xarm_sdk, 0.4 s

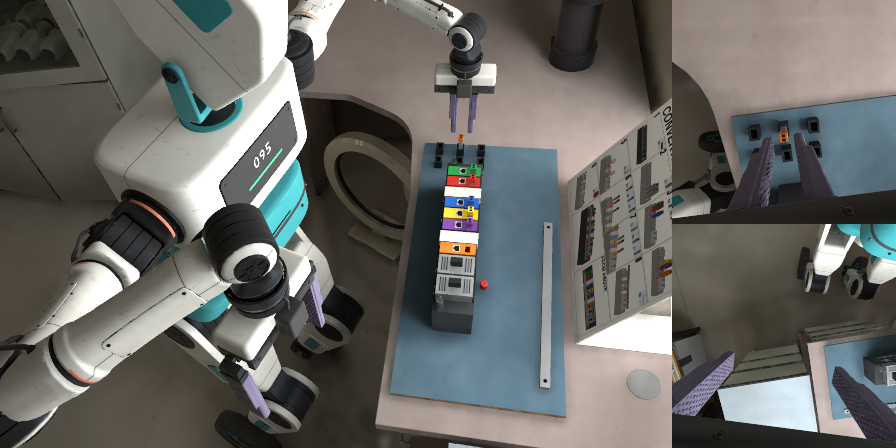R 360 -275 413, 0 0 -100, 0 100 0, 128. L 294 522 101, 0 -1 -100, 95 33 0, 27. Base. Camera 658 -513 1138, -38 50 -78, 87 48 -11
right.set_servo_cartesian([360.1, -274.8, 412.5, 180.0, 0.0, -180.0])
right.set_gripper_position(850)
left.set_servo_cartesian([294.1, 522.5, 100.6, 180.0, 0.4, 109.0])
left.set_gripper_position(179)
base.move(0.0, 0.0, 0.0)

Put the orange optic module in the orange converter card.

right.set_servo_cartesian([360.3, -275.0, 412.2, 180.0, 0.0, -180.0])
left.set_servo_cartesian([293.9, 522.8, 98.1, 179.8, 0.3, 109.0])
